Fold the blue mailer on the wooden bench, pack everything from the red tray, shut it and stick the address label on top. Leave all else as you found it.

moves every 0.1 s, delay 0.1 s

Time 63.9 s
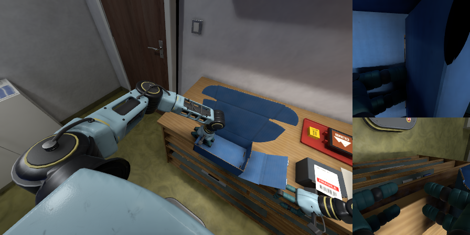C549 R605646269453582532432443547032t518476609i519524609m481524609r481476609e618567185 L536652338483598512419480555010t519514607i519488605m481488605r481513607e475567331

Li500501501m500501501
Rm500501500 Lt500501500
Li500500501
hold
R498499500m500501500 Lt500499500i500501501
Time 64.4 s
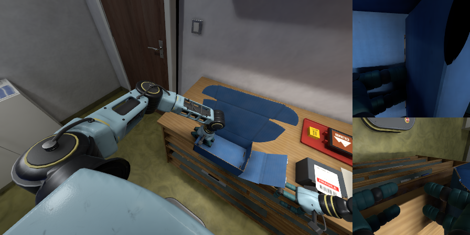C549 R605646270453582532432443546032t518476609i519524609m481524609r481476609e618567185 L536652338483598512419480555011t519515607i519488605m481488605r481513607e475567331

R497498500 Lt500498499i500502500m500502500r500497498
hold
Li500501500
Rm500501500 Lr500498499
Lt500499500i500501501m500501501
Lt500500501
R496494505 Li500500501
R488483515
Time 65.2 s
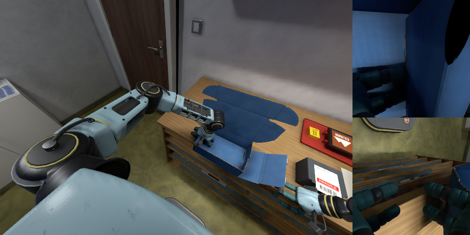C549 R604646270453582532432443547032t518476609i519524609m481524609r481476609e618566185 L536652338483598512419480555010t519514607i519488605m481488605r481513607e475567331

R481472526 Lt500500499m500500501
R476469535e505498521 Lr500499499
R475472540e505500527 Li500499501
R473477543e504503533 Li500500501
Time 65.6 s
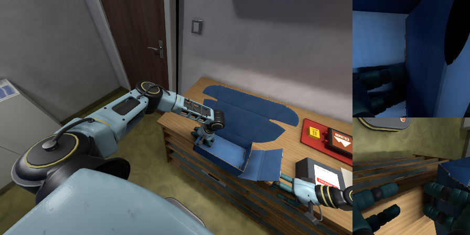C549 R600638277453582532432443547032t518476609i519524609m481524609r481476609e619566188 L536652338483598512419479555010t519514607i519488605m481488606r481513607e475567331

R472482543e502506536 Lt500499500i500501501m500501501r500497499
R474486540e501505536 Li500502500m500502500
R477489536
R482491532 Li500501500
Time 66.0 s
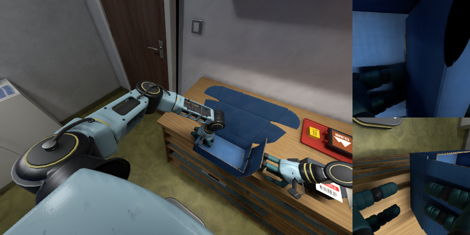C549 R591631292453582532432443547032t518476609i519524609m481525609r481476609e620567200 L536652338483598512419479555010t519514607i519488606m481488606r481513607e475567331

R484494529m500499500 Lm500501500r500498499
R485497527
R485502522500500499500 Li500500501
R487511516499500498500 Lm500500501
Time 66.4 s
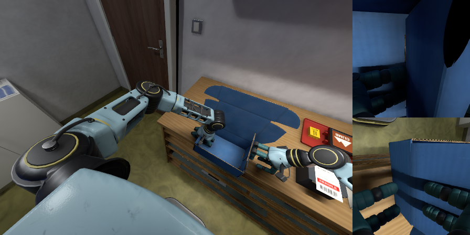C549 R585629302452582532432443546032t518476609i519524608m481523608r481476609e619568210 L536652338483598512419479555010t519514607i519488605m481488606r481513607e475567331

R489517510497500495500m500502501 Lr500499500
R492519505494500490500i500502502m500503502 Lt500501500
R495517503491500486500i500502502
R497514501488500482500m500502502
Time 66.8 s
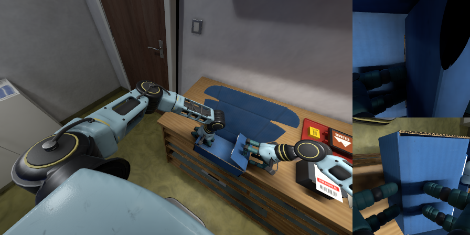C549 R582634307458586528429450549032t518476609i519524609m481523608r481476609e617570219 L536652338483598512419479555011t519514607i519488606m481488606r481513607e476567331

R497513501487500481500m500502502e492490531 Lt500499500r500498499
R498515500488500482500 Lt500499499i500501500m500501500r500497498
R499518500489500483500
R500520499490501485500
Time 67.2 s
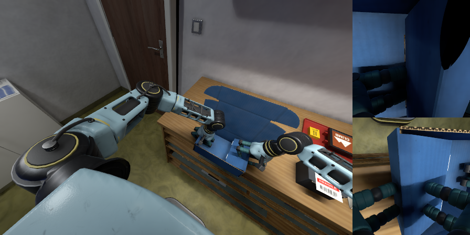C549 R582639307477596515421472554033t518476609i519525610m481525609r481476609e614568228 L536653338483598512419479555010t519514607i519488606m481488606r481513607e476567331

R500522499490500486500
R500523499491500487500t500501500 Lt500499500
R499520499493500489500t500503498i500495498m500495498r500505498
R500514498496500494500i500494498r500506498
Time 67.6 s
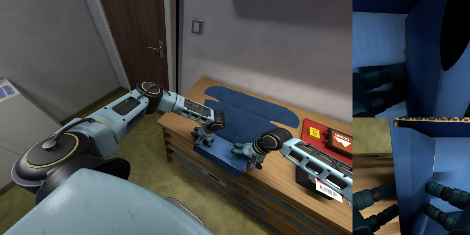C549 R582646306493600504418492556033t518476609i519525610m481526610r481476609e610568236 L536653338483598512419479555010t519514607i519488605m481488606r481513607e476567331

R500507498499500499500t500504498i500494497m500494497
R500503498502500503500r500505498
R501501498504500506500m500496499r500505499 Lr500498499
R501501497505500507500t500503499i500496498m500495498r500505498
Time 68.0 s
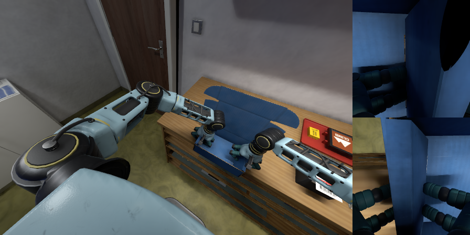C549 R583648306494600504418493557027t518478607i519522608m481522608r481479607e611569235 L536653338483598512419479555010t519514607i519488605m481488606r481513607e476567331

R502501497505500508500i500495498r500506498 Li500500501
R501501498505500508500t500503499i500494497m500494497
R501500498504500507500m500494497r500505499 Lt500501500
R500500499503500505500t500505498i500493497m500492496r500507499
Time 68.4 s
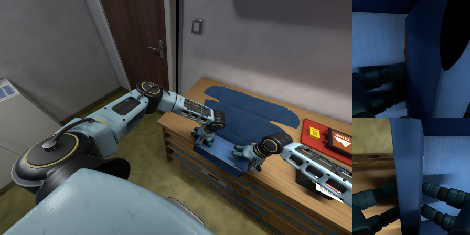C549 R583648306487599509419484556024t518480607i519520607m481520608r481481606e612570231 L536653338483598512419479555010t519514607i519488605m481488606r481513607e476567331

R500500499502500503500t500505498i500492496m500492495r500507498
Rt500505498i500491495m500491494r500507498 Lt500499499i500501500
R500500499501499501500m500490494r500507498 Lt500498499m500502500r500497498
Rt500504498i500490494r500508498 Li500502500r500496498
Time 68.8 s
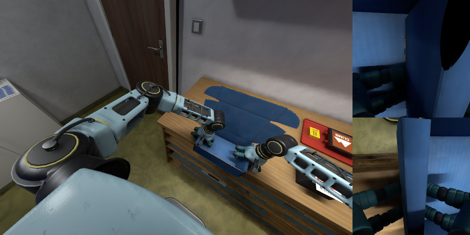C549 R583648305482598512420479556020t518483607i519518608m481519608r481483606e613571228 L536653338483598512419479555011t519514607i519488605m481488606r481513607e476567331

Rt500504497m500491494r500507497
Rt500504497r500507497 Lr500497498
Rt500504497r500507497 Li500501500m500501500
Rt500508496i500492496m500492496r500511496
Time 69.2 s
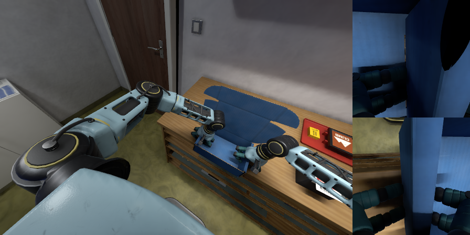C549 R584648305482598512419478555012t518485607i519513605m481513605r481486605e613571228 L536653338483598512419479555010t519514607i519488605m481488606r481513607e475567331

R497499501499500499500t500504498i500495498m500495498r500506498 Lt500500501i500500501r500498499
R494499504496500495500t500499500i500501500m500501500r500500499
R491500505494500491500t500496501i500503500m500503500r500497500 Lm500500501
R492501505492500487500t500495500i500505500m500505500r500495500e488493527 Lt500500499
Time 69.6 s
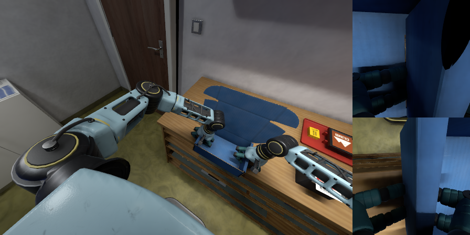C549 R583648305483598511419480556010t518486606i519512605m481512605r481487605e613571229 L536653338483598512419479555010t519514607i519488605m481488606r481513607e475567331

R494502504492499487500t500493501i500508501m500508501r500494501 Li500499501
R496503502493499489500t500493501i500508502m500508502r500493502 Lm500499501r500498499
Rt500498502i500498504m500498504r500497504 Li500500501m500500501r500497499
R499500500499500499500t500499501i500492503m500492503r500498503 Lt500498499i500501500m500501500r500496498
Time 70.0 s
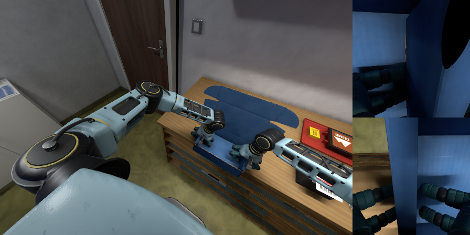C549 R583648306498600502417498556027t518477608i519520606m481520606r481477607e609568238 L536652338483598512419479555011t519515607i519488605m481488606r481513607e476567331

R500498499502500504500t500504499i500496499m500496499r500506498
R501498499504500506500t500509495i500492493m500492493r500515491
R501498499505500507500t500514491i500488488m500488488r500520485
R501498499505500507500t500511493i500489490r500517488 Lr500497498
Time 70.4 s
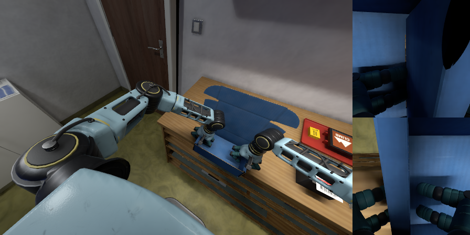C549 R583648306494600504418493556015t518481607i519512605m481512605r481482606e611569235 L536652338483598512419479555010t519514607i519488605m481488605r481513607e475567331

R500498499505500507500t500511493i500490494m500490494r500516491 Lt500499500i500500501
R499498499505500507500t500510494i500491496m500491496r500514493 Lm500500501
R500498500505500507500
Ri500490493m500490493r500514491
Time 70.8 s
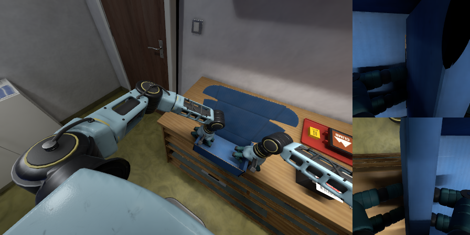C549 R583648305486599510419483556007t519486606i519509604m481509604r481486605e613570230 L536652338483598512419479555010t519514607i519488605m481488605r481513607e475567331

R500499500502499503500i500489492m500489492
Ri500489491m500489491 Li500499501r500498499
R499499500501500501500 Lt500500499
hold
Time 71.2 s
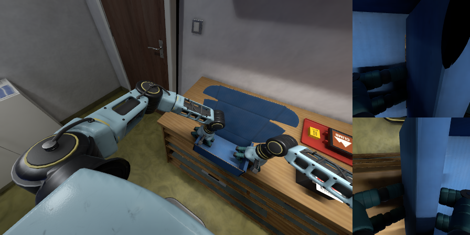C549 R583648305483598512419479555007t519486607i519510605m481510605r481486606e613570229 L536652338483598512419479555010t519514607i519488605m481488605r481513607e475567331

hold
Lt500499499i500500501r500497498
R499500500501499502500t500506496i500491493m500491493r500511494 Lt500498499i500501500m500501500r500496497
R499501500504499506500t500504498i500494495m500494495r500508496
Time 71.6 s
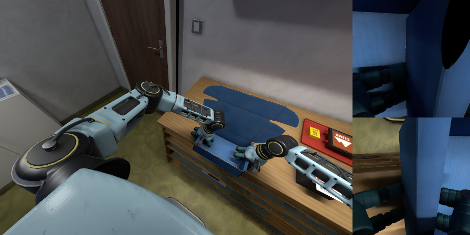C549 R583648305482598512420478555008t519486607i519510605m481510605r481486606e613570228 L536652338483598512419479555010t519515607i519488605m481488605r481513607e475567331

R499503500506500510500t500502499i500496498m500496498r500505498
R499503499508500513500t500501499i500499499m500499499r500501499 Li500501501r500496498
R499502500509500513500t500499499i500501499m500501499r500499499
R499504500509500513500t500498500i500502499m500502499r500497500
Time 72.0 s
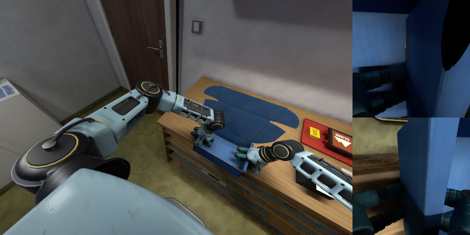C549 R583648306470593521423463553011t519485607i519512606m481512606r481485605e615573223 L536652338483598512419479555010t519514607i519488605m481488605r481513607e476567331

R499506500508500511500t500498500 Lm500501501r500497498
R499508500505500507500 Li500500501
R499508500 Lt500499500
R500509499i500499499
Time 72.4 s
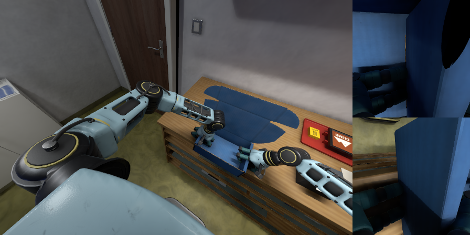C549 R583649306461588527427453550015t519482607i519514606m481514606r481483605e615576220 L536652338483598512419479555010t519514607i519488606m481488606r481513607e476567331

R500510499500500501500m500499499 Lm500500501
Lr500497499
Lr500498499
hold
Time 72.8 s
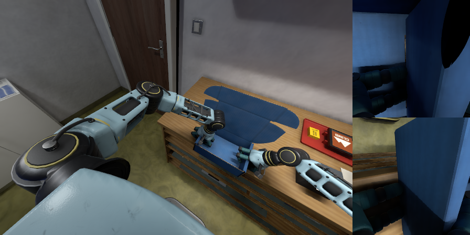C549 R583650307461588527427453550015t519482607i519513605m481514605r481483605e615576220 L537653338483598512419479555010t519514607i519488606m481488606r481513607e477567331

Li500499501
Rr500500501
Rt500501499m500498499 Lm500499501
Ri500498499r500501501
R500507498498500499500t500501500i500499501m500499501 L499503499t500498499i500502500m500502500r500495497
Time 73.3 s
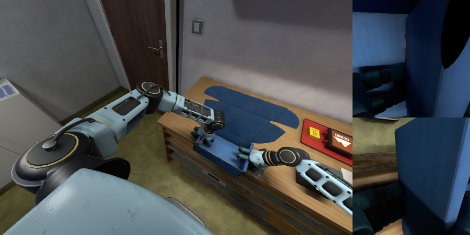C549 R583650307461588527427453550015t519482607i519513605m481513605r481483606e615576220 L537652338483598512419479555010t519514607i519488606m481488606r481513607e477567331

R502503497495500494500m500500502r500501501e500493508 L500500498t500496497i500506497m500506497r500491494
R503500496493499491500i500499502 L500498497t500494496i500508496m500508496r500490493
R502499497494499493500t500500501i500499501m500499501 L500497497t500495496i500507496
R500497497 L500495497i500506496m500506496
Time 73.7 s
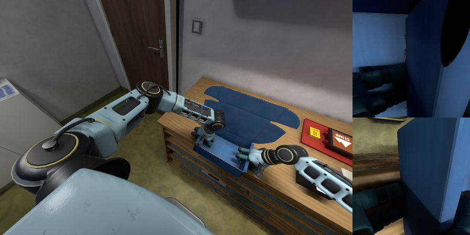C550 R584649305469592521423462552014t519483607i519513607m481514607r481483607e615573222 L536652337483598512419479555008t519513607i519489606m481489606r481512607e476567330

R499493497499500499500t500502500i500498499m500498499r500502500 L499491498t500497497i500505497m500505497r500492494
R499491498i500497499m500497499r500503499 L499490498r500493495
R499492499t500503499i500496499m500496499r500504499 Lt500497498
Rt500503499i500495498m500496498r500505498 Li500504497
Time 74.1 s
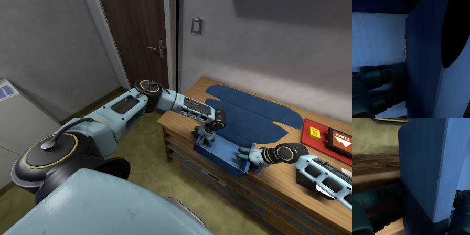C550 R583648305469593521423463552012t519484608i519512607m481512607r481484607e615572222 L536650337483598512419479555008t519513606i519489606m481489606r481513607e475566331

Rt500504499m500495498r500505498
Rt500504498i500495497m500495497r500506497
Ri500494496r500506497
Rt500504498m500494497r500507497
Ri500493495m500493495r500507496
Rt500505497r500508496 L498499499
R499499499i500492495m500492495r500508495 Lt500497498m500504497
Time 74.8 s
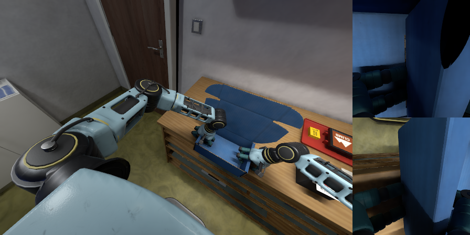C550 R584647305469593521423463552010t519485608i519511607m481511607r481485607e615572222 L536649337483598512419479555008t519513607i519489606m481489606r481513607e475566331

Ri500491494m500492494r500509495 L498499499
Rt500506496m500491493r500509494
R500500499i500491493 Lm500505497
Rt500505497m500492494
Ri500492494
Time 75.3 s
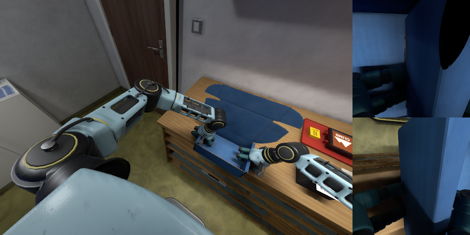C550 R584647305470593520423463552009t519485607i519511607m481511607r481486607e615572222 L536649337483598512419479555008t519513607i519489606m481489606r481512607e475565331

Rr500508495 B505500500
B516499501
B529498502
R502501502 B538498503
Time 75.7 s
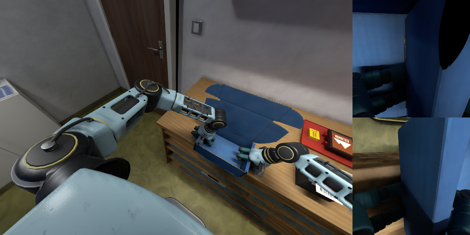C549 R584647306470593521423463552009t519485607i519511607m481511607r481486607e617572224 L537649338483598512419479555008t519513607i519489606m481489606r481512607e477566333

B541498503
B537498503
B528499502
B515500501
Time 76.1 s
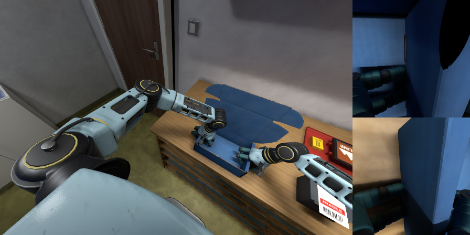C550 R583648304469593520423463552009t519485607i519511607m481511607r481486607e614572220 L535650336482598511419479555008t519513607i519489606m481489606r481512607e473565329

hold
hold
hold
hold
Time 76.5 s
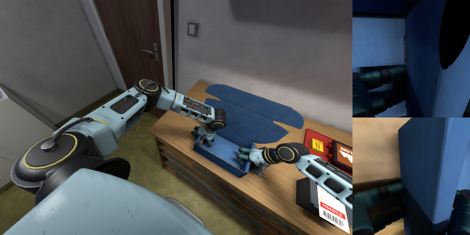C549 R584647305470593521423463552009t519485607i519511607m481511607r481486607e616572222 L536649337483598512419479555008t519513607i519489606m481489606r481512607e475565332

hold
Lt500498498
hold
hold
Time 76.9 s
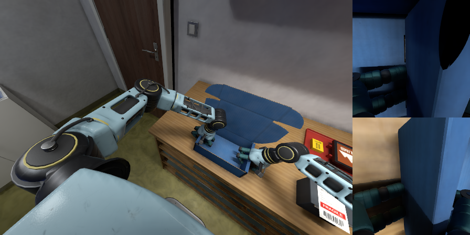C550 R583647304470593520423463552009t519485607i519511607m481511607r481486607e615572221 L536649336482598512419479555009t519513607i519489606m481489606r481512607e475565331

hold
Li500505497
Lt500497498
Lm500506496
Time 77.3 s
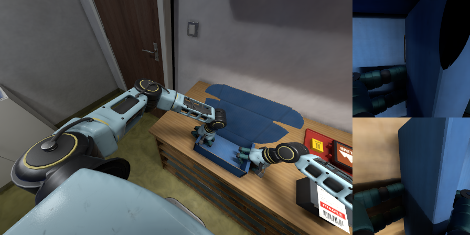C550 R583647304470593520423463552009t519485607i519511607m481511607r481486607e615572222 L536649337482598512419479555008t519513606i519489606m481489606r481512607e475565331

R499500499500500500500 L499500499
R499504499 L499504499
R499507499t500503499i500494496m500494496r500506497 L499507499t500498499i500504498m500504498r500495496
Rt500501500i500498499m500498499r500502499 L499506499500500500500t500499500i500501500m500501500r500498499
Rt500499500i500501500m500501500r500499500 Lt500501500i500499500m500499500r500501500
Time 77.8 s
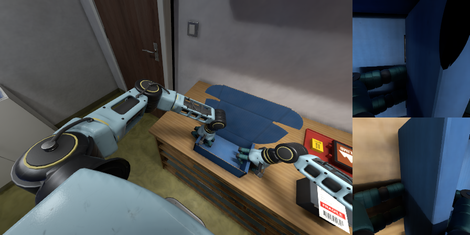C550 R584649304470593520423464553009t519485608i519511607m481511607r481486607e615572222 L536650337482598512419479555009t519513607i519489606m481489606r481512607e475566331

Rt500497500i500504500m500504500r500497500 Lt500503500i500497500m500497500r500503500
Rt500495500i500507500m500507500r500495500 Lt500506500i500494500m500494500r500506500
Rt500491501i500513500m500512500r500491501 Lt500510501i500489502m500489502r500511501
Rt500494501i500510501m500510501 Lt500507501m500490502r500511501
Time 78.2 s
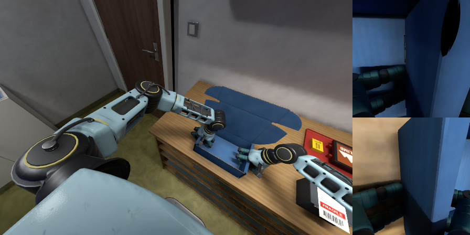C550 R584649304470593520423463552016t519482608i519515608m481515608r481483608e615573222 L536651336482598512419479555015t519516607i519485606m481485606r481516608e475567331

Ri500506501m500506501r500496501 Lt500504501i500494502r500509501
Lm500497501r500502500
Lt500501501
Li500498502m500498502
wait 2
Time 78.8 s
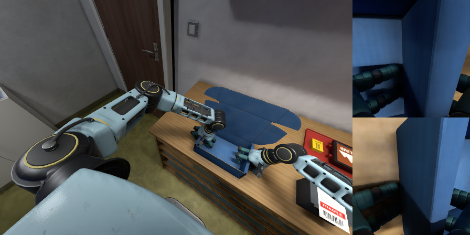C550 R584649304470593520423463552031t519476609i519524609m481524609r481476609e615573222 L536651337482598512419479555031t519524609i519477608m481477608r481524609e475567331

Lm500498502r500500501
R500498499499500499500 L500499500500500499500
R500489499496500493500 L500490499498500497500i500497501
R500479499492500488500 L500480499497500495500
R499467500489500484500 L499468499495500493500i500499500
R499459499488500482500 L499461499494500491500i500501500m500501499
